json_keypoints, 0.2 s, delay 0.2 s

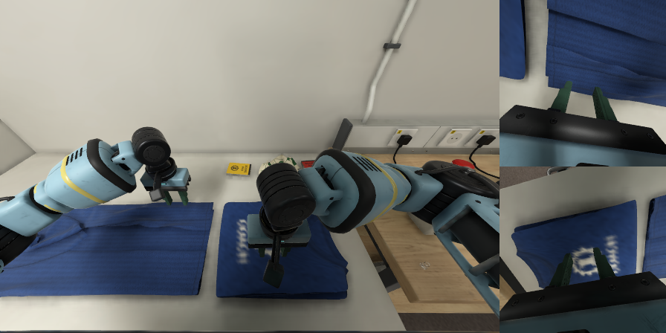R 323 -54 977, 0 -2 -100, -2 100 -2, 40. L 484 228 950, 1 1 -100, -1 100 1, 40. Base. Head 0 42. Camera 167 0 1379, 74 0 -67, 0 -100 0
{"right": {"points": [322.5, -51.4, 1097.4, 323.6, -83.4, 978.0, 322.6, -23.7, 976.9]}, "left": {"points": [483.2, 227.3, 1070.2, 483.7, 258.2, 950.5, 484.0, 198.1, 950.0]}, "base": [0.0, 0.0, 0.000], "head": [0.001, 0.732]}

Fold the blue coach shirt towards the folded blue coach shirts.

{"right": {"points": [301.7, 33.1, 1088.6, 302.8, 1.6, 969.0, 301.7, 61.3, 968.2]}, "left": {"points": [490.5, 202.9, 1058.8, 491.1, 233.7, 939.0, 491.4, 173.6, 938.6]}, "base": [0.0, 0.1, 0.000], "head": [-0.001, 0.732]}
